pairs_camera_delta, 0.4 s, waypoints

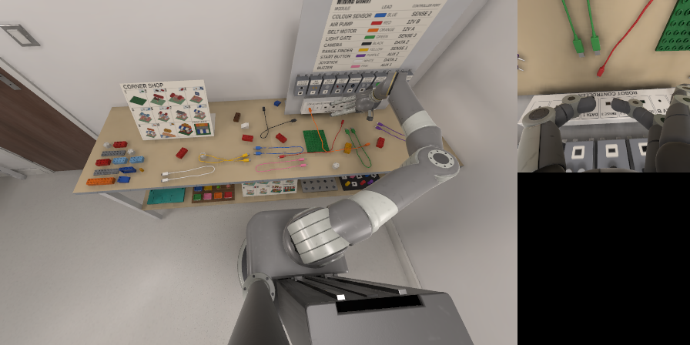R 528 -345 972, -5 3 100, -100 -3 -5, 23, tips 0 -24 158, 30 121 160, 0 22 160, -30 125 156. Base. Head -4 62. Camera 820, 0 -47 -88

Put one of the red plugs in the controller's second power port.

position x=+3 y=+8 z=+26 rotation rx=-0.5 ry=-3.1 rz=-5.9 grip=-1 thumb thumb_x=+0 thumb_y=+0 thumb_z=+0 index index_x=+0 index_y=+3 index_z=-3 ring ring_x=+0 ring_y=+0 ring_z=-1 | base forward=+0 left=+0 turn_left=+0.0 | head pan=+0.1 tilt=+0.0
